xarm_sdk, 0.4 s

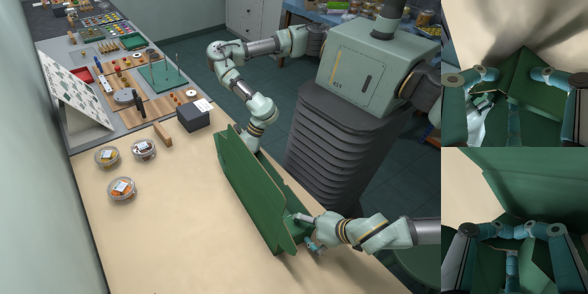R 489 -119 39, 49 -2 -87, -70 59 -40, 0, tips 0 -7 131, 5 2 131, -12 2 133. L 476 209 59, 1 -60 -80, 51 69 -52, 52, tips 0 34 140, 28 -17 140, -30 -18 142. Base. Camera 898 381 805, -39 -58 -72, -81 58 -2
right.set_servo_cartesian([488.6, -118.8, 39.2, -155.1, 16.1, -123.1])
right.set_gripper_position(3)
right.move_thumb(0.0, -7.2, 130.8)
right.move_index(4.5, 2.0, 130.9)
right.move_middle(-12.4, 2.2, 132.9)
left.set_servo_cartesian([476.2, 209.2, 59.1, -147.1, 18.3, 154.8])
left.set_gripper_position(312)
left.move_thumb(0.0, 34.4, 140.0)
left.move_index(28.5, -16.5, 139.5)
left.move_middle(-29.8, -18.3, 141.6)
base.move(0.0, 0.0, 0.0)

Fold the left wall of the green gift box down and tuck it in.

right.set_servo_cartesian([486.6, -119.6, 32.1, -155.7, 15.5, -123.2])
right.set_gripper_position(59)
right.move_thumb(0.0, 8.3, 118.2)
right.move_index(-14.6, -7.9, 110.6)
right.move_middle(12.9, -7.6, 110.3)
left.set_servo_cartesian([476.8, 217.2, 37.4, -157.8, 3.8, 150.1])
left.set_gripper_position(178)
left.move_thumb(0.0, 30.3, 137.0)
left.move_index(22.3, -12.9, 136.0)
left.move_middle(-23.1, -13.9, 138.1)
